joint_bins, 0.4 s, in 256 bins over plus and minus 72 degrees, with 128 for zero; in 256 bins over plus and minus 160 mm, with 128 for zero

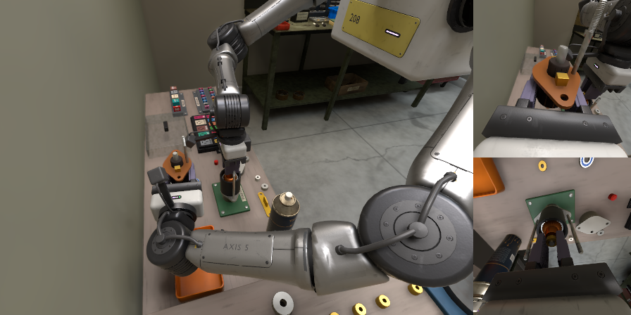R joints 58 11 -89 92 58 -87 82, 428 46 143, 0 0 -100, 0 -100 0, 17. L joints 52 30 -76 59 -17 69 -114, 561 104 212, -12 -99 0, -99 12 0, 43. Torso joints 523. Base. Camera 542 468 591, -21 -69 -69, -96 27 3

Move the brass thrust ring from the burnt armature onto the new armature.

127 128 127 126 127 129 127 0 128 128 128 128 128 128 128 91 128 128 128 128
